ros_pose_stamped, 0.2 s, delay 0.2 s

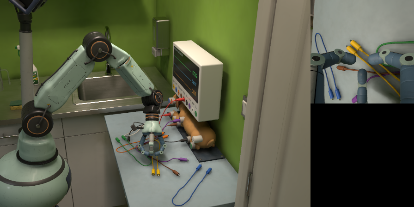R 424 -97 54, -17 -58 -80, 22 76 -61, 25, tips 0 -21 133, 17 10 133, -18 11 133. Camera 130 -1302 887, 23 88 -43, 97 -25 -1
pose: {position: {x: 0.4237, y: -0.0970, z: 0.0537}, orientation: {x: -0.134, y: -0.938, z: 0.317, w: 0.043}}
gripper: {position: 0.0253}
thumb: {thumb_x: 0.0000, thumb_y: -0.0205, thumb_z: 0.1330}
index: {index_x: 0.0174, index_y: 0.0099, index_z: 0.1326}
middle: {middle_x: -0.0184, middle_y: 0.0108, middle_z: 0.1330}

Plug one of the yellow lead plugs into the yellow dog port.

pose: {position: {x: 0.4224, y: -0.0992, z: 0.0518}, orientation: {x: -0.125, y: -0.939, z: 0.319, w: 0.043}}
gripper: {position: 0.0252}
thumb: {thumb_x: 0.0000, thumb_y: -0.0210, thumb_z: 0.1332}
index: {index_x: 0.0179, index_y: 0.0103, index_z: 0.1328}
middle: {middle_x: -0.0189, middle_y: 0.0107, middle_z: 0.1322}
